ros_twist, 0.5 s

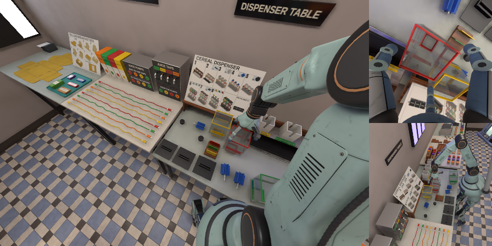R 367 -121 155, 0 -1 -100, 53 85 -1, 142, tips 0 -79 146, 69 40 147, -69 39 147. Base. Camera 45 205 721, 58 -4 -81, -7 -100 0

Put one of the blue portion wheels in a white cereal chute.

twist: {linear: {x: 0.010, y: 0.009, z: 0.008}, angular: {x: 0.00, y: 0.00, z: 0.00}}
gripper: {position: 0.120}
thumb: {thumb_x: 0.000, thumb_y: 0.024, thumb_z: 0.000}
index: {index_x: -0.021, index_y: -0.012, index_z: 0.000}
middle: {middle_x: 0.018, middle_y: -0.010, middle_z: -0.002}
cmd_vel: {linear: {x: 0.000, y: 0.000}, angular: {z: 0.000}}
